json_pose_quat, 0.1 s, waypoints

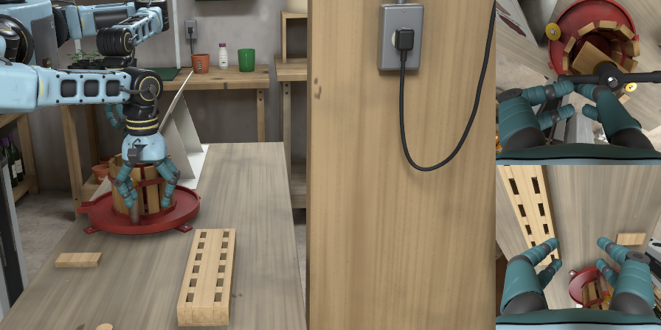R 362 -340 170, 0 0 -100, -99 13 0, 53, tips 18 -35 131, 19 34 131, -19 35 131, -19 -34 131. L 275 -3 212, 0 0 -100, 47 -88 0, 0, tips 1 0 132, 19 -13 105, -19 -12 106, -19 13 106. Base. Camera 492 -1395 596, 6 94 -33, 100 -7 -3
{"right": {"position": [0.362, -0.340, 0.170], "rotation": [0.000, -0.660, 0.751, 0.001], "gripper": 0.053, "thumb": [0.018, -0.035, 0.131], "index": [0.019, 0.034, 0.131], "middle": [-0.019, 0.035, 0.131], "ring": [-0.019, -0.034, 0.131]}, "left": {"position": [0.275, -0.003, 0.212], "rotation": [0.002, 0.971, 0.240, 0.001], "gripper": 0.000, "thumb": [0.001, 0.000, 0.132], "index": [0.019, -0.013, 0.105], "middle": [-0.019, -0.012, 0.106], "ring": [-0.019, 0.013, 0.106]}, "base": [0.000, 0.000, 0.000]}

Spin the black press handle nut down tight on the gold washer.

{"right": {"position": [0.363, -0.340, 0.170], "gripper": 0.054, "middle": [-0.019, 0.036, 0.131]}, "left": {"position": [0.281, 0.002, 0.211], "rotation": [0.000, 0.970, 0.243, 0.002], "thumb": [0.001, -0.002, 0.132], "middle": [-0.019, -0.013, 0.106], "ring": [-0.019, 0.013, 0.107]}}
